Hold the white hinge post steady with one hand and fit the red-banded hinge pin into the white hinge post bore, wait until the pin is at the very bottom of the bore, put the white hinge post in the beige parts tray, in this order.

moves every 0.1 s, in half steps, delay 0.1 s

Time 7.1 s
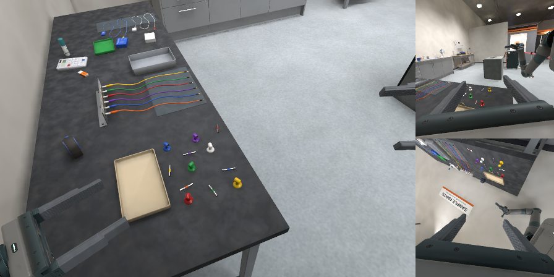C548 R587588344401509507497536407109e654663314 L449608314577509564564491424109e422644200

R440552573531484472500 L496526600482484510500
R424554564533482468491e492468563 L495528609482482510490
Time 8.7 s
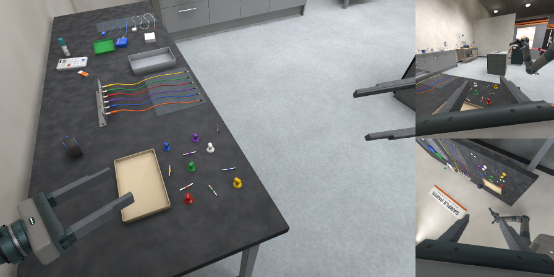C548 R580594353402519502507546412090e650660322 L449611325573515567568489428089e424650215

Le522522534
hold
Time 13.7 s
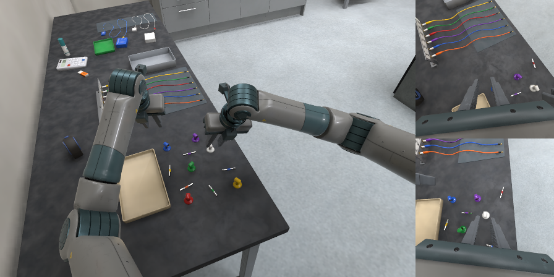C548 R498657391471590532595523522030e598623366 L448644405498590544600500503034e435623302

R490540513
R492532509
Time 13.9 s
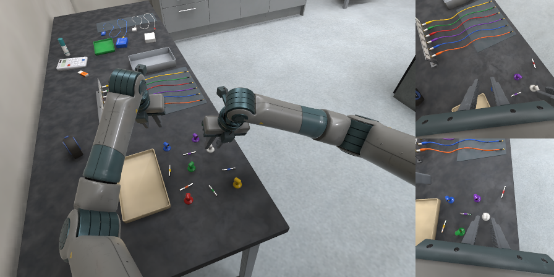C548 R497661393471590532595522522030e597624365 L448644405498590544600500503034e435623302

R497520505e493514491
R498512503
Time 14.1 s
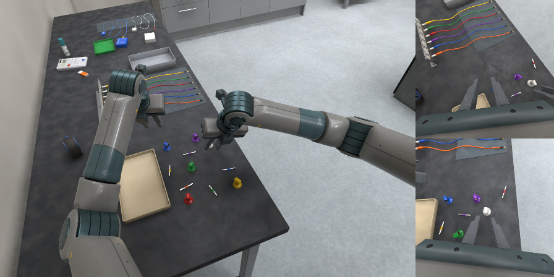C548 R496663394471590532595523522030e597625364 L448644405498590544600500503034e435623302

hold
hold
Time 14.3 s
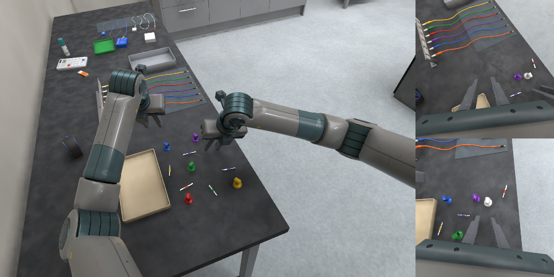C548 R496664394471590532595523522030e597626364 L448644405499590544600500503034e435623302

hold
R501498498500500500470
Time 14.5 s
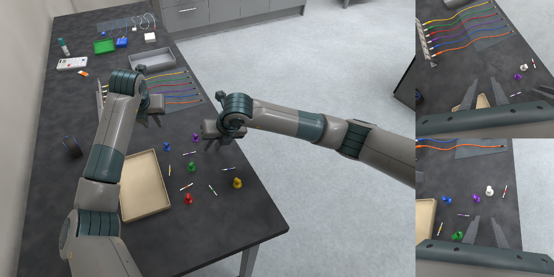C548 R496664394471590532595523522030e597627364 L448644405499590544600500503034e435623302

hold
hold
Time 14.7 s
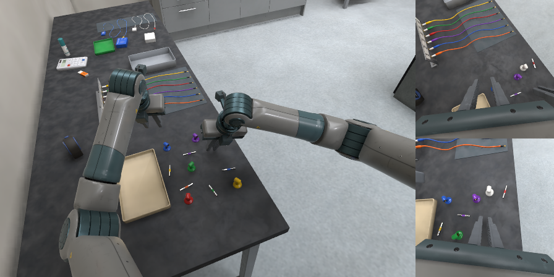C548 R496664394471590532595523522000e597627364 L448644405499590544600500503034e435623302

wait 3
R501474503500500500534
R499452513
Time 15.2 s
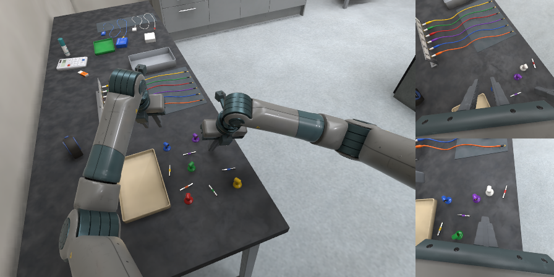C548 R496664394471590532595523522000e596627364 L448644405499590544600500503034e435623302

R497434540
R496434565
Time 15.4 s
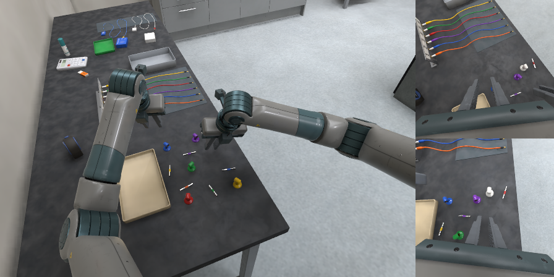C548 R495662395471590532595522522034e596625364 L448644405499590544600500503034e435623302

R495454581
R497474582e484468511
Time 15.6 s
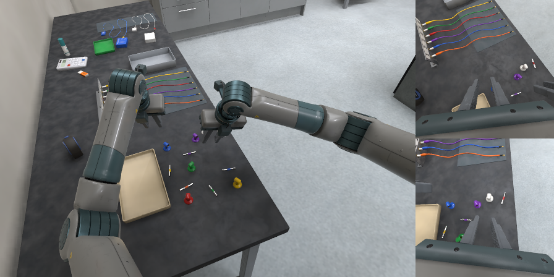C548 R495657399471590532595522522034e595621366 L448644405498590544600500503034e435623302

R498490569
R500498551
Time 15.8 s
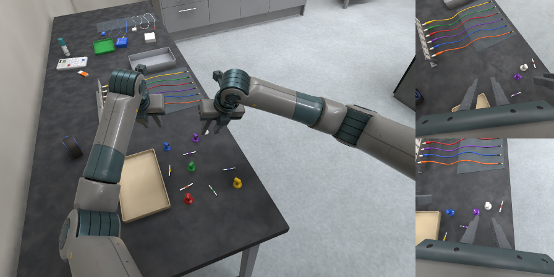C548 R495654404472591532595522522034e594617368 L448644405498590544600500503034e435623302

R500498531
hold
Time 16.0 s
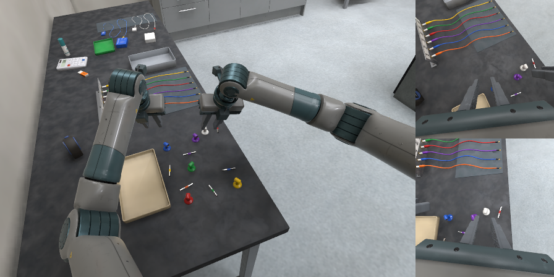C548 R494654411471591531595522522034e593616368 L448644405498590544600500503034e435623302

R501498505
hold
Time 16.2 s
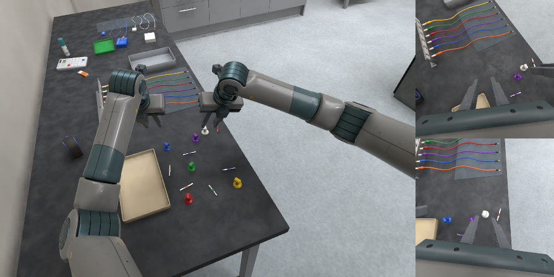C548 R494654412471591531595522522034e592616368 L448644405498590544600500503034e435623302

hold
hold
R496514502502500501492
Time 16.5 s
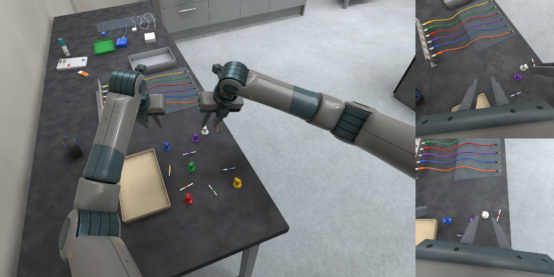C548 R494654413471590532595522522034e592616368 L448644405499590544600500503034e435623302

R490532508
R486544512
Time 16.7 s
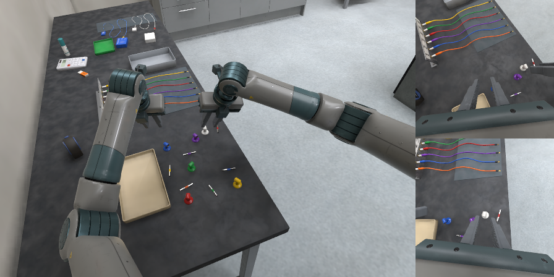C548 R494654413471590532595523522033e592616368 L448644405499590544600500503034e435623302

R485546514
R488538512
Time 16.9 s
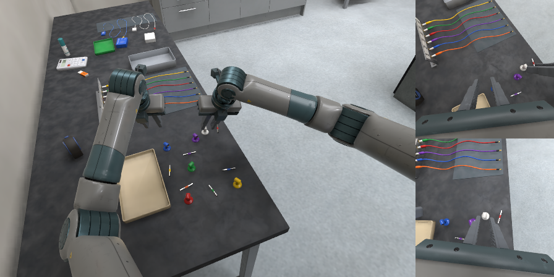C548 R493658414471590532595523522026e592617367 L448644405498590544600500503034e435623302

R492530509
R495518504
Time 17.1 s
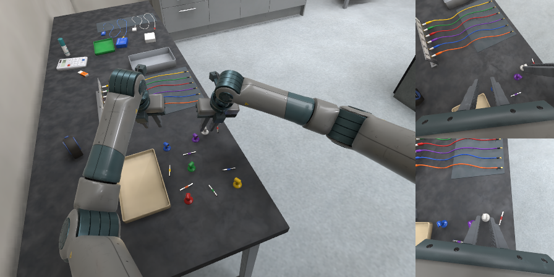C548 R491662415471590532595523522026e590618367 L448644405498590544600500503034e435623302

R496510502
hold
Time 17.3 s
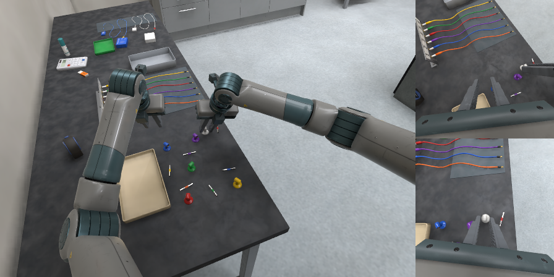C548 R491664416471590532595523522026e590619366 L448644405498590544600500503034e435623302

hold
hold
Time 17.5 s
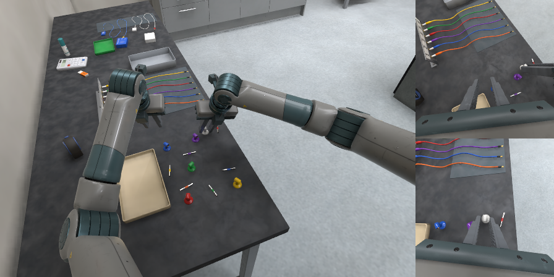C548 R491664416471590532595523522026e589619366 L448644405499590544600500503034e435623302

R503498499500500500474
hold
hold
